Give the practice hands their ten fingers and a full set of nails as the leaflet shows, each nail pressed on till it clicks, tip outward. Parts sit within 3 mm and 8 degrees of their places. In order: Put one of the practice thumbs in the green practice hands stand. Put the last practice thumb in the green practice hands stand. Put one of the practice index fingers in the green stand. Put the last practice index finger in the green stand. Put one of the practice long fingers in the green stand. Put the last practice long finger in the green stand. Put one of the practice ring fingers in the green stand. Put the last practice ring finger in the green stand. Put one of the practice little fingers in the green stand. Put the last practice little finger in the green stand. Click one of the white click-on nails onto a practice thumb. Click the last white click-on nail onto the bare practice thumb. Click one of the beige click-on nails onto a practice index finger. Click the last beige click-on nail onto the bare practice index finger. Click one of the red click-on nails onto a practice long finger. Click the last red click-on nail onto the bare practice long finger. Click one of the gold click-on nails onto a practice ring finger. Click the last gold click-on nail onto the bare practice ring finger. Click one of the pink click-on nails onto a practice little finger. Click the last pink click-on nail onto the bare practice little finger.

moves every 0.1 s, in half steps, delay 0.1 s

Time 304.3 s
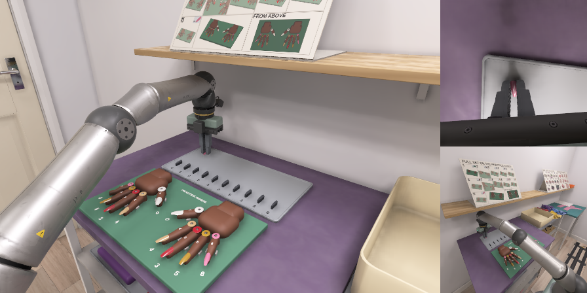C525 R487604458500600500587500451009e443552380

hold
R500496500
R500478500
R497460497
R481468482501506497500
R465488465501512497500
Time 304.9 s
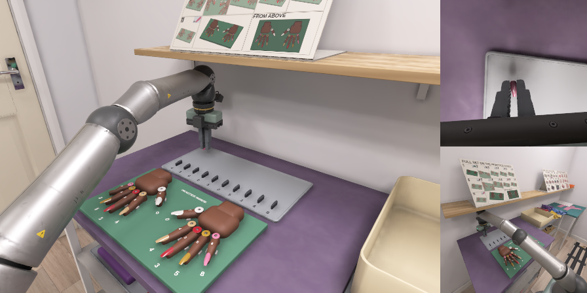C525 R486599456500600500586500449009e441547378

R455496454500512500500
R457502454500512500500
R454498453500514500500e450436461
R454494451500514500500
R447482447500516500500
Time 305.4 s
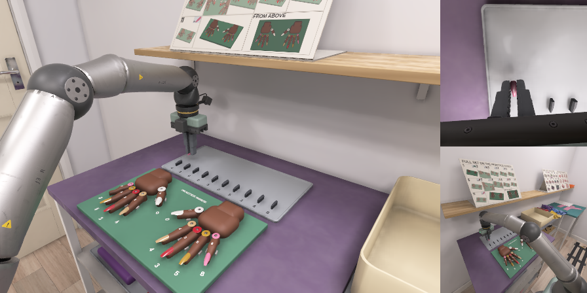C525 R472598442501600501578500438009e427526366

R442466440500518500500
R431466430499520498500
R421478417497524499500
R413490410498526501500
R412496408500526500500
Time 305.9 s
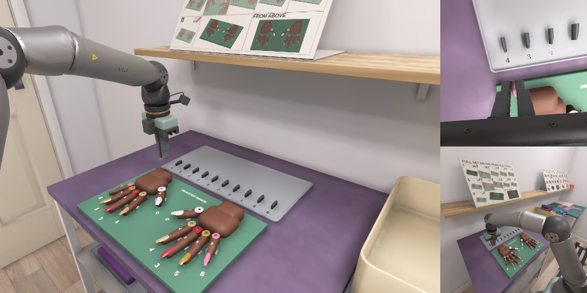C525 R451592420501600501562500422009e414509344

R411498409500526500500
R411498411500526500500
R422502419500524500500
R435508433500520500500
R458520455498514501500
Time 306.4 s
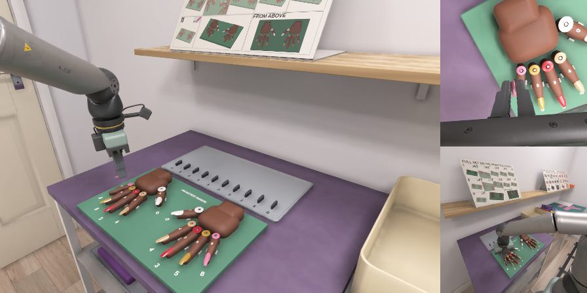C525 R430593398502600502544500410009e410500317

R479530479
R493526494498502501500
R497510497
hold
hold
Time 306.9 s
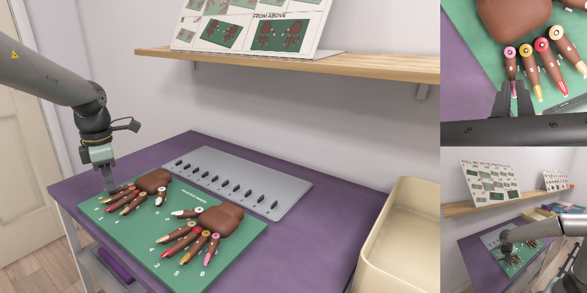C525 R429597396502600501542500409009e410499316

R501506502
R498512501
R498512501
R500508500
R500506500
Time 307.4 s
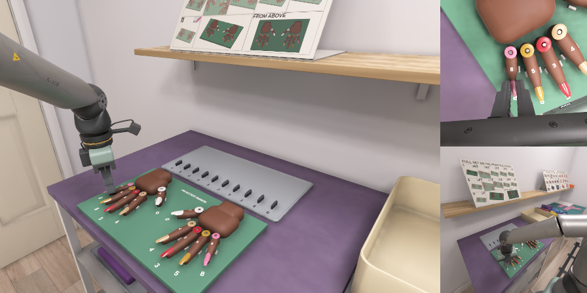C525 R428600397502600501542500409009e409500318

R500504500
hold
hold
hold
R500502500500500500506
hold
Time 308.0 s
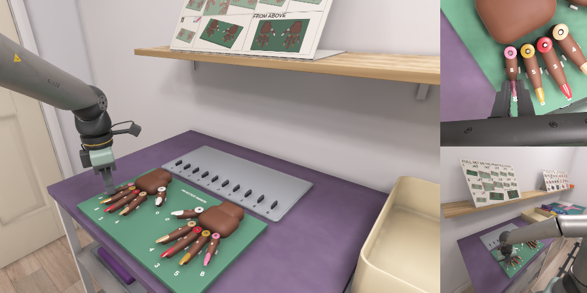C525 R428600397502600501542500409015e409500318

hold
hold
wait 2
R500486500
R500460500
R519440478500492500500
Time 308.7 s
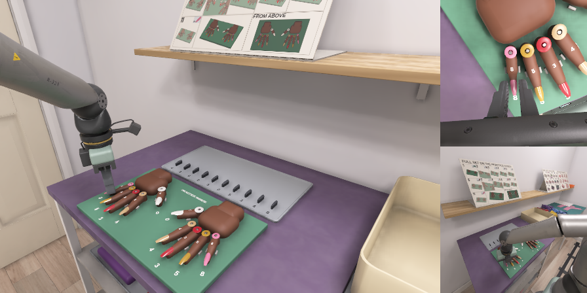C525 R428596396502600500543500409015e410499316

R555432442501478502500
R578430419499472503540
R575428418498470501540
R570428422498470501540e515502425
R571428424498472501529e514506434
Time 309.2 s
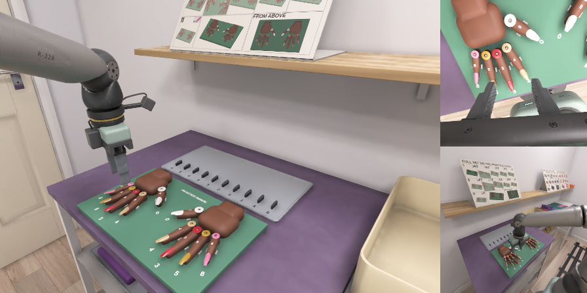C525 R448574375500600501566501425074e414498295

R561438435498476501500e510506449
R546454451497482499500
R531472471497490499500
R512490488
hold
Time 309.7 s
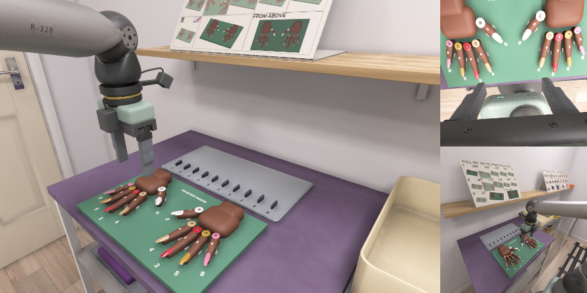C525 R457566366500600500574500432080e415499286

R500500500500500500500
hold
hold
hold
hold
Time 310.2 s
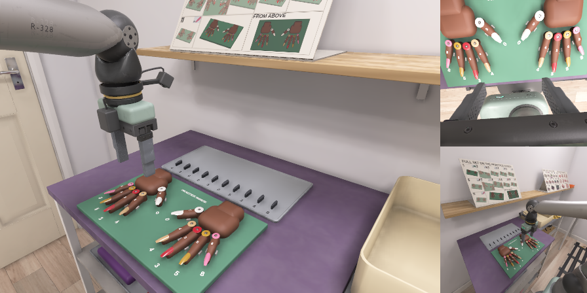C525 R457566366500600500574500432080e415499286

hold
hold
hold
hold
hold
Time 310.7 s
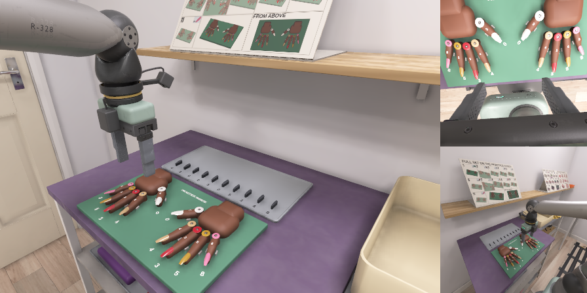C525 R457566366500600500574500432080e415499286

done
